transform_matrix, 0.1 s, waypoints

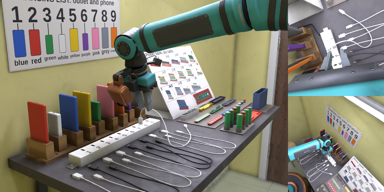R 680 55 105, 3 -29 -96, -100 -7 -1, 26. Base. Camera -55 753 384, 71 -67 -23, -69 -73 -1
matrix: 0.069 -0.997 0.030 0.680 -0.955 -0.075 -0.287 0.055 0.289 -0.008 -0.957 0.105; gripper: 0.026
base: 0.000 0.000 0.000

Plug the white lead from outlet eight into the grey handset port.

matrix: -0.263 -0.965 -0.011 0.668 -0.963 0.263 -0.056 0.029 0.057 -0.004 -0.998 0.114
